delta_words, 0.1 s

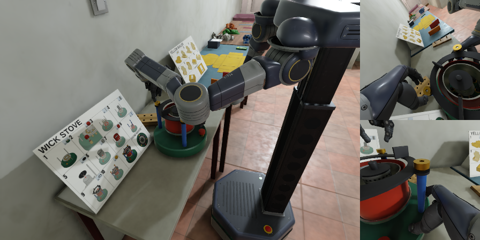R 53 629 844, -51 80 -32, -60 -6 80, 76, tips 16 1 124, 23 92 126, 6 92 125, -10 41 66, -21 39 59. L -129 460 816, 0 100 0, -19 0 -98, 36, tips 16 -21 125, 23 -72 126, 6 -72 125, -10 -40 66, -22 -39 60. Base. Camera 700, -3 59 80, 100 4 0

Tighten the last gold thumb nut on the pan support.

R down 9 tipaway 1 close 3t488502499i500500500m498498500r500500499l500500500 L left 1 down 1 tipaway 0 open 1t500500500i500500500m500500500r500500500l501499499 B500500500
